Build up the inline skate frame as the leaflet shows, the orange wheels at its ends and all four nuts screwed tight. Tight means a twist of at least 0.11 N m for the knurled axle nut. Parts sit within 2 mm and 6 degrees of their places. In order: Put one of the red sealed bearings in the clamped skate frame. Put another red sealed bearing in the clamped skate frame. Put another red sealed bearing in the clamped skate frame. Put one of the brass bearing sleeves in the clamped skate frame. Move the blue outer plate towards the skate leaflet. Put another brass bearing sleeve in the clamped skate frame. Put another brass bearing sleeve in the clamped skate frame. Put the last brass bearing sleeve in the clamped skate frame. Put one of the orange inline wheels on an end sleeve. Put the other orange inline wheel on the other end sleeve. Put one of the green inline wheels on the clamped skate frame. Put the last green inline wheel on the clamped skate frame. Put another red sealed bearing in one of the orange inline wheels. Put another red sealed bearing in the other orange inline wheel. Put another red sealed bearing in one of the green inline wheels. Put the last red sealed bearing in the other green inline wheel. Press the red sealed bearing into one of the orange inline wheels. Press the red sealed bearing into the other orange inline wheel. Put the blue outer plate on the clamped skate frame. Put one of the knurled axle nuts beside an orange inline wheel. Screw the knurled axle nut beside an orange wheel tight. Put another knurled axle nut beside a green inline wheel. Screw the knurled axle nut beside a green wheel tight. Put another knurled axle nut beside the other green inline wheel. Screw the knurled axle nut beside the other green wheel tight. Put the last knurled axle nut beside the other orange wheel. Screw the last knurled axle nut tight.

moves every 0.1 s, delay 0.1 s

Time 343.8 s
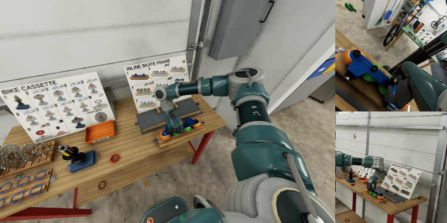C548 R512634333501600500548500412006t518531606i518562607m506543573r490540565l478539558e564557326 E477548

R499499500501554501500t501512495i502488494m500500497r500500497e532503487
R500499500501556500500m500500497r500500497l501501498
R500499500500556500500m500500497r500500497l501501498e541500478
R500500500500557501500m500500497r500500497l500500498
R500500500501557501500m500500497l500500498
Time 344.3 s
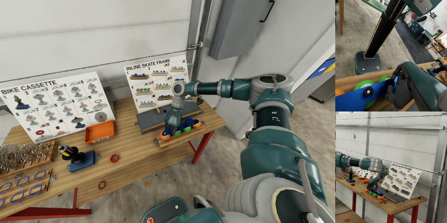C549 R512634334501600500445501416006t517532606i518562607m506543568r490540560l479540554e584558316 E477548

R500500500501556501500m500500497r500501497l500500498e540499469
R500500500501553501500
R500500500501551500500m500501498l500501498
R501500499501545500500
R501500499501538501500t501511495m500501498r499501499
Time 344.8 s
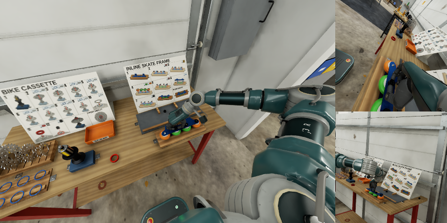C548 R512634335501600501401502487006t518532606i518562607m506544564r490541557l478541552e598557304 E477548

R500500499500534501500
R500500499500533500500
R500500498500532500500r500502499l500501500
R500500498500532500500
R500500498500533500500
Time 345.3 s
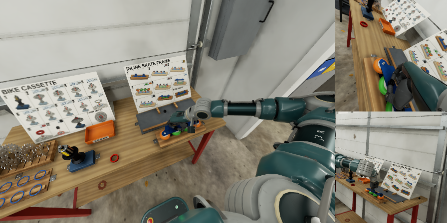C548 R512634334501600500414501551006t518532606i518562608m506545562r490543556l478542551e605558296 E477548

R500500498501536500500
R500500498501539500500
R500500499501543501500e484502520
R499500499500548501500
R499500499500553500500
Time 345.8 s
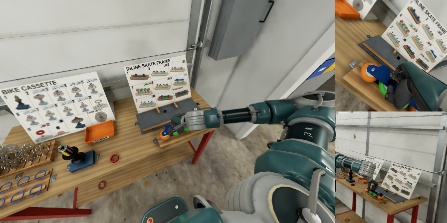C548 R512635334501600501470499595006t518532606i518562608m506545562r490543556l478542551e598560304 E477548

R499500498500556500500
R499500499500557500500e449511538
R499500499500557499500
R499500499500551499500
R499500499500532499500
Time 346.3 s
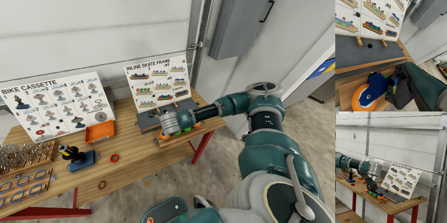C548 R513634334501600501563499578006t517532606i518562608m506545562r490543556l478542551e575567321 E477548

hold
hold
Rt502510495
R500500499499499500500t501505498i501494497
R500500499499495500500t499500500i500500501
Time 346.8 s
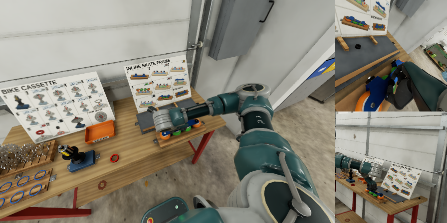C548 R513634334501600501571498571006t517532606i518562608m506545562r490543556l478542551e573568322 E477548

R500500500499476500500t500499500i500501500
R500500500499456499500t500498500i500502500e536486482
R501499500500445499500t500497500i500502499
R501500499500443500500t499496501i499504500
R500500499500443500500t499496500e552486458
